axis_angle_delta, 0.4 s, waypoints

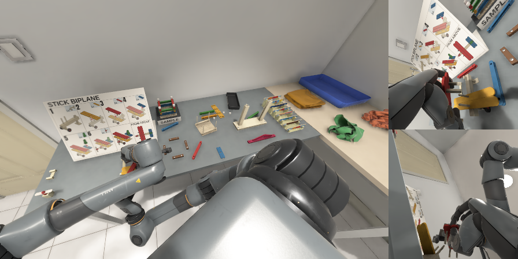R 442 38 85, 78 -58 22, 12 49 86, 0, tips 17 37 107, 24 51 109, 6 45 64, -13 42 57. L 480 -8 93, 6 39 -92, -100 -3 -7, 29, tips 17 -15 108, 27 -77 109, 6 -44 74, -13 -40 66. Base. Camera 111 -49 609, 52 -41 -75, -62 -78 0

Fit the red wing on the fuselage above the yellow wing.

right position: 0.0 0.0 0.0; gripper: 0.0; thumb: 0.3 1.3 -0.6; index: -0.1 -1.3 -0.9; middle: 0.0 0.0 0.0; ring: 0.0 -0.1 0.1
left position: -0.7 0.0 0.3; rotation: -0.58 -0.16 0.80 11.4; thumb: 0.0 0.0 0.0; index: 0.0 0.0 0.0; middle: 0.0 0.0 -0.1; ring: 0.0 0.0 0.0
base: 0.0 0.0 0.0
